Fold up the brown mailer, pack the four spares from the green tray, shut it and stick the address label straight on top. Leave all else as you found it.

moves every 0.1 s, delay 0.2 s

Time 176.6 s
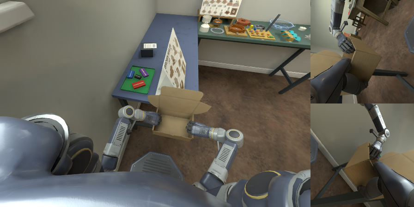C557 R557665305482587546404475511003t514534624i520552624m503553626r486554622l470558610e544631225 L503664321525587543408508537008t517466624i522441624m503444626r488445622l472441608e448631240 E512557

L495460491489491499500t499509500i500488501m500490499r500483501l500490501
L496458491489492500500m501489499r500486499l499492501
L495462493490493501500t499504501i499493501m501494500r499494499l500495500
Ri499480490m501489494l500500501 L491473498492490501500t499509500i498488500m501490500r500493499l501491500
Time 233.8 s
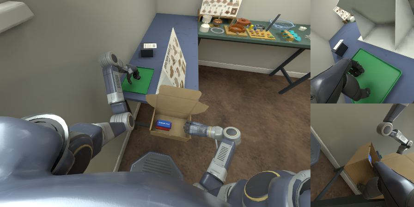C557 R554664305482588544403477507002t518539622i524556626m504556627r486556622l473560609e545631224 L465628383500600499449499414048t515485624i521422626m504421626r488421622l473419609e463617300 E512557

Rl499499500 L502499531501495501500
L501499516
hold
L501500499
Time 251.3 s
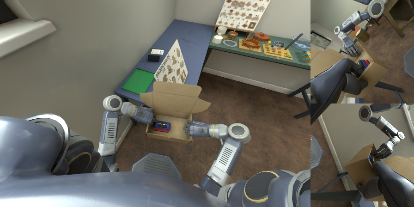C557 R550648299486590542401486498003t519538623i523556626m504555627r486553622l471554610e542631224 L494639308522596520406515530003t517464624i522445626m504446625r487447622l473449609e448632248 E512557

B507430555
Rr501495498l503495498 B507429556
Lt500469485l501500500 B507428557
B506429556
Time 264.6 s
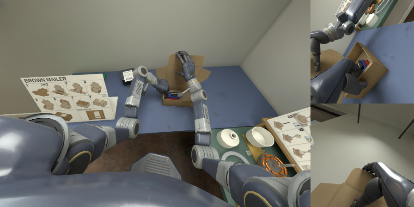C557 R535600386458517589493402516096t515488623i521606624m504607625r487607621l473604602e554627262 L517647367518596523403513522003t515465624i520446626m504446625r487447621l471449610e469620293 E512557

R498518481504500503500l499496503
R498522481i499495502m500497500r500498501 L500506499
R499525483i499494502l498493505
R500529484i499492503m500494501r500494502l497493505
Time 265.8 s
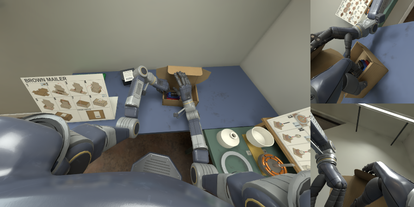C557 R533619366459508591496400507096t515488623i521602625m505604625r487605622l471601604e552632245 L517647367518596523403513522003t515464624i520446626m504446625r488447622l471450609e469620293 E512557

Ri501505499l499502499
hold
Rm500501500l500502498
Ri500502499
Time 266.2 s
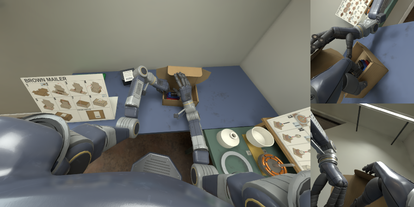C557 R533620366458509590496400507096t515488623i521604625m504605625r487606621l472600605e553632244 L517647367518596523403513522003t515464624i520446626m504446625r488447622l471450608e469620293 E512557

Rl500501499
R500502502498500500500
R501504506495500498500
R502506508491500496500l499502499
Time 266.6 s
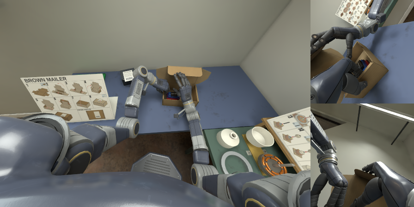C557 R533620366458509590496400508096t515488623i521603625m504606625r487606621l472602604e553632244 L517647367518596523403513522003t515464624i520446626m504446625r488447622l471450608e469620293 E512557

R503507508487500494500
R504507506484500493500i500504499l499503498
R504506504483500493500i500505498
R504506504483500493500r500499501l500502499
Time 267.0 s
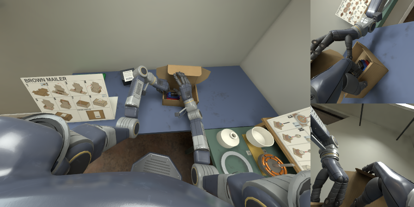C557 R534622368459522589490402520096t515488623i521603625m504607625r487607621l472602603e553632244 L517647367518596523403513522003t515464624i520446626m504446625r488447622l471450608e469620293 E512557

R504507505483500492500i500501500m500498500
R503505505486500493500m500497500
R502503502491500496500t500501500i500497501m500496500r500496501l500499500
R499496494t500505502i500492502m500493501r500493501l500497502
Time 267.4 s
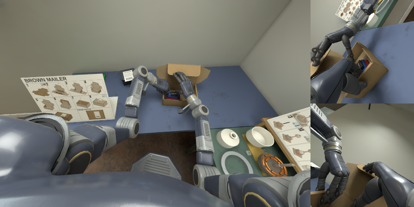C557 R535625370462544581481410540096t515488623i521607623m504608625r488609621l472603603e555632244 L517647367518596523403513522003t515464624i520446626m504446626r488447622l471450608e469620293 E512557

R497486484500500500500t500506501i500492501m500493500r500492500l500497502 Lt503472488r500503499
R497480477501500501500t500508501i500492501m500489501r500488500l500493504 L499505498499499500500t501486495i500510496m500502499r500501500l501501500
R498479475500499501500i500495500m500494500r500494500 L499504498499499499500t500501500i500499500m500499500r500499500l500499500
R507484476497498499500t500510500i500495500m499500500r500501500 L499501497499498499500t500502500i500498500m500498500r500498500l500498500
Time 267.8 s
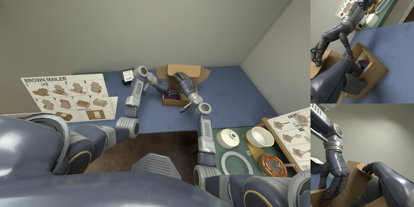C557 R536623367465554577477416549095t515491624i521600625m504603625r488604621l472602604e555632241 L517647367518596523403513522003t515464624i520446625m504446625r488447622l471450608e469620293 E512557

R519491479494496497500i500495500m500503500l500496502 L498494497t500502500i500497500m500497500r500497500
R529497480492494496500i500495500l500496502 L498482496497496500500t500503500i500497500m500496500r500496500l500497500
R533499481491493495500t500501499i500499500m500499500r500499500l500497501 L497468497496493501500t500507500i500491500m500491500r501492499l500489500e507495505
R534499481491493494500t500503500i500494500m500493500l500496501 L496467498494491500500t500509500i500487499m500488499r500487499l501486500
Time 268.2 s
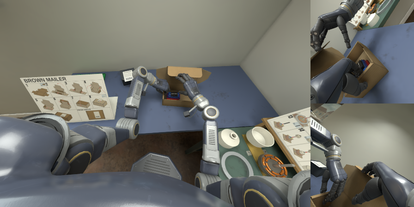C557 R539617357464557573474418551079t515503626i521593625m504601625r488601621l472595607e555633235 L517646366519596522403514520009t515467624i520443626m504443626r487444622l471448609e469621292 E512557

R534500482490493494500t500505501i500493500m500492500l500497501 L495474501493488497500t500504501i501493500m500493500r500494500
R531499486490495497500t500503500i500497500m500497500r499495500l500497500 L494483503491486495500t500503500i501496500m500495500r500494500l500491500
R526497492490497500500t500502500i500497500m500492500r499487500 L493487504491486494500l501494500
R520495498490500503500i500496500m500488500r500487500l499500499 L492488503491485493500m500499500r500497500
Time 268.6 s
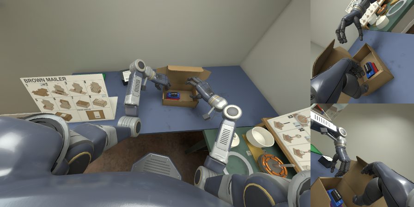C557 R554617348462570561462428559070t515506625i521587625m504596625r488600621l473587610e556632241 L515634366517597517402517505027t514475624i520431625m504432625r488433621l471435609e471619294 E512557

R517494503489503506500t500502500i500495500m500488500r500487500l499502499 L492488503491485493500r500499500
R515493505489505507500i500496500m500495500r500495500l499503498 L492488503491485494500
R514493506490506507500t500503500i500497500m500495500r500495500l499502498 L491489503491485494500
R515493506490506507500i500497500m500495500r500495500l499508498 L491490503491485493500
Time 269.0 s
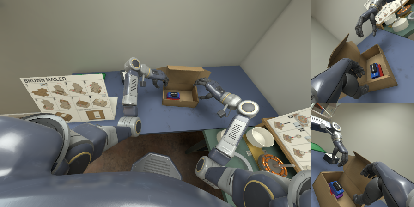C557 R564616347459577549465437569060t515508625i521582625m504584625r487586621l474583611e559631249 L512629367524597507405525480029t515475624i521431626m504431625r488431621l472429609e471619293 E512557

R515493506489505507500t500503500i500497500 L492490502491486493500i500501500m500501500
R515494506489505507500t500503500i500497500m500496500r500496500e513493516 L492489502491486494500t500499501
R516494506490506507500t500504500i500497500r500497500 L491490502490485494500t500499500
R516494506490506507500t500504500m500497500r500497500 L491490502490485494500
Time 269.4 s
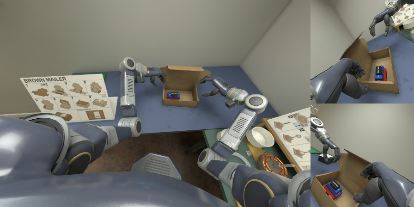C557 R570613349454579540478446581052t515511625i521578625m504579625r487580621l473590609e563628257 L509624369533594500415530456029t515475624i521431626m504431625r488431621l472429609e472620293 E512557

R515495506490505507500t500504500i500497500m500497500r500497500 L491490501491485494500r500501500l500501500
R515495506490505507500t500505500r500497500 L490490501491485493500
R515495505490505507500i500497500m500497500r500497500 L491490501491485493500
R516495505490506507500t500505500r500497500 L491490500491486494500
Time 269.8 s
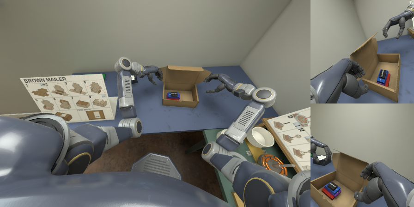C557 R576611352449579533489456589046t515515625i521576625m504576625r487577621l473591609e568625264 L506620369541591495428529436027t515474624i521432626m504432625r488431621l472429609e472620292 E512557

R516495506489506507500t500504499i500497500r500496500 L491490499491486494500e506500498
R516495505489505507500t501512497i500493499m500496499l500499500 L491491500491485494500
R515495505490505507500t500504499i500498500m500499500r500497500l500492500 L491491500491485494500
R515496505490506507500t501510498i500495499m500497499l500484500 L491491499491485493500
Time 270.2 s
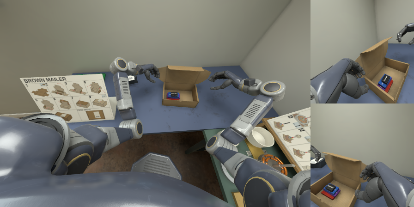C557 R584609354441578524502472596036t515521625i521572625m504572625r488572621l473591609e573621270 L502615370552585493450524417027t515474624i521432626m504432625r488432621l472430609e474620290 E512557

R515496505490506506500t499498501i500500501m500497500r500498500l500497500 L491491498491485493500i500501500m500501500
R515496506490505506500t500501500i500498500m500499500r500498500l500495500 L491491498490486494500t500499500
R514496508491504506500t500509498i500493498m500497499l500491500 L492490499490486494500
R509497516493504505500t500501500i500498499m499500500l500490500 L493491500491486494500
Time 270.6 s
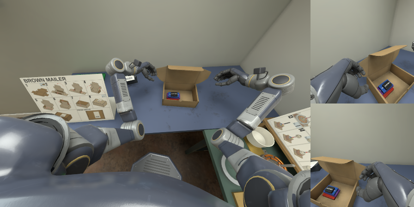C557 R590608356436574517511486598024t516529623i521567625m504570625r488569621l473579609e578616276 L499612370560580495470517406027t515474624i521432626m504432625r488432621l472430609e475621288 E512557

R503499527t500507499i500496499m500498500l500493500 L494492502492486494500
R498499534499501500500t500496501i500503501m500501501l500498500 L498494514494490495500
R496499537t500504499i500499500m500499500 L505496531497495498500
R496499532t499493502i500504501m500500501 L509498537499498500500
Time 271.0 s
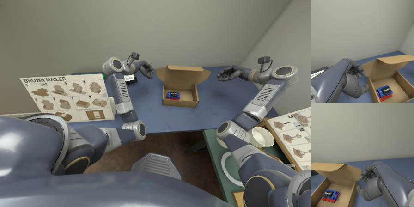C557 R595606364430571512517500598018t516532623i521563624m504568624r488568621l473571609e582609282 L496607371569572499495503400025t515474624i521433626m504433625r488432621l472430609e477620288 E512557

R497500521 L509499532
R498499510 L506499520
L502499507
hold
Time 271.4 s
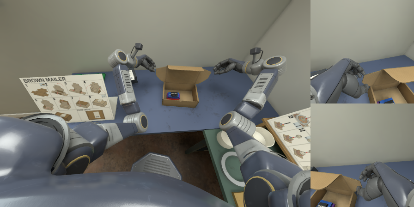C557 R594607377430571512517501598022t515529624i521566625m504567625r488568621l473570609e583601287 L499606384571571499500500400025t515473624i521433626m504433625r488432621l472430609e479614296 E512557

hold
R499500500 L500500500
R498501503 L501501503
R495503505t501501500i500501500m500499500r500498500l500498500 L504503505t500501500i500501500r500502500l500502500
